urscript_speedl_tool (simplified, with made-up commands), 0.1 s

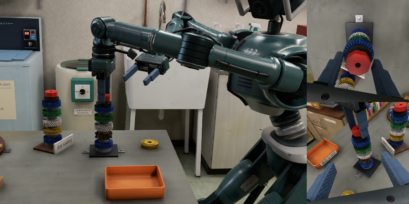R -45 301 1288, -54 42 -73, -80 0 60, 77. L -139 332 1177, 0 100 3, -13 3 -99, 49. Base. Camera 520, 1 28 96, 100 -4 0

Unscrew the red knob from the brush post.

right: speedl(in_tool([0.000, 0.000, 0.000, 0.00, 0.00, 0.00]), a=5)
right: rq_move(77)
left: speedl(in_tool([-0.003, 0.003, -0.001, 0.00, -0.01, -0.28]), a=5)
left: rq_move(141)
set_base([0.000, 0.000, 0.00])
